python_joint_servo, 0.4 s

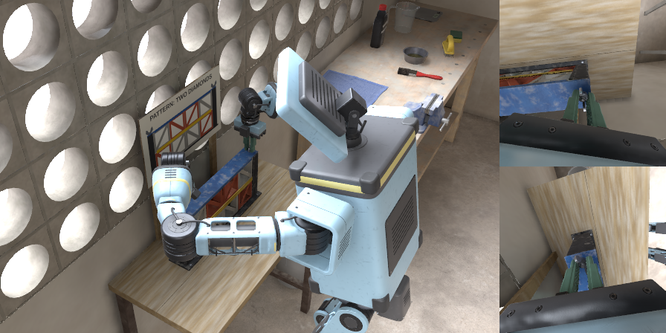R joints 88 38 -68 96 -101 103 145, 498 -213 226, 0 0 -100, -100 3 0, 15. L joints 102 41 -89 95 -91 91 -146, 500 217 225, 0 0 -100, 34 94 0, 15. Torso joints 494. Base. Camera -373 1205 1453, 41 -67 -62, -85 -53 1
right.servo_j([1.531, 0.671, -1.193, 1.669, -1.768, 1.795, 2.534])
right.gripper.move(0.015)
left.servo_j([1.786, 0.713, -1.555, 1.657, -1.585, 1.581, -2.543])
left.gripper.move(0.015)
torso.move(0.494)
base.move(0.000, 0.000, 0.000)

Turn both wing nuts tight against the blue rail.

right.servo_j([1.515, 0.665, -1.169, 1.667, -1.781, 1.809, 2.894])
right.gripper.move(0.000)
left.servo_j([1.781, 0.713, -1.549, 1.658, -1.590, 1.584, -2.907])
left.gripper.move(0.001)
